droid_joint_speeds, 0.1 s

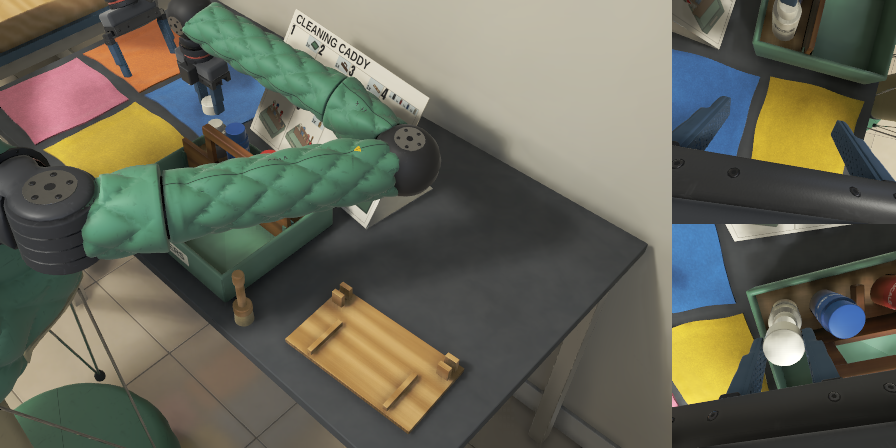R joints 87 47 -77 132 91 -100 99, 566 -132 988, 6 -2 -100, -25 -97 1, 39. L joints 83 44 -71 126 102 -82 -21, 585 39 1024, -9 -39 -92, -98 22 0, 110. Torso joints 584. Base. Camera -372 -985 1929, 59 35 -72, 51 -86 0

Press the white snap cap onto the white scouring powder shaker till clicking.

[-0.04, 0.01, -0.07, 0.02, -0.09, 0.06, 0.00, 1.00, 0.00, 0.00, 0.00, 0.00, 0.00, 0.00, 0.00, 0.00, 0.000, 0.000, 0.000, 0.00]
